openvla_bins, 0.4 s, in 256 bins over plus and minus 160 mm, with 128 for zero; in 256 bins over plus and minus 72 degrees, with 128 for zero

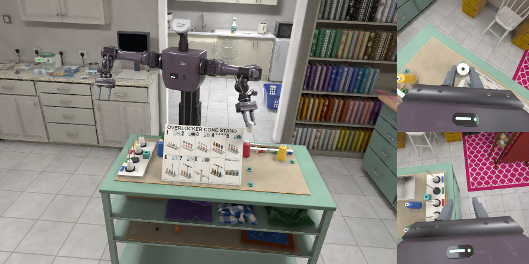R -570 -204 1745, -8 99 -13, -100 -7 5, 46. L 280 -44 1562, 21 97 -14, -90 13 -42, 31. Base. Camera 1808, 4 -89 -46

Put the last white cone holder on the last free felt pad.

128 128 128 128 128 128 107 51 117 132 128 147 142 62 128 128 128
